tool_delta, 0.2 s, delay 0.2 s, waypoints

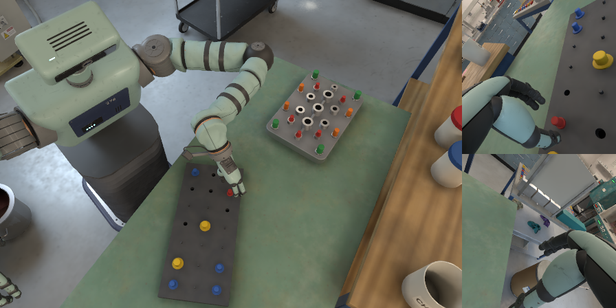R -375 573 114, 0 100 0, 51 0 -86, 81, tips 13 -10 103, 18 89 104, 3 90 105. L 3 840 391, -1 100 1, -67 -1 75, 44, tips 13 -12 105, 20 -68 106, 5 -69 106. Base. Camera 908, 1 86 51, 100 -1 0

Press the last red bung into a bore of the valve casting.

R500500500501500500500t500500500 L500500500501501500483t500489499i500512500m500510500 B500500499
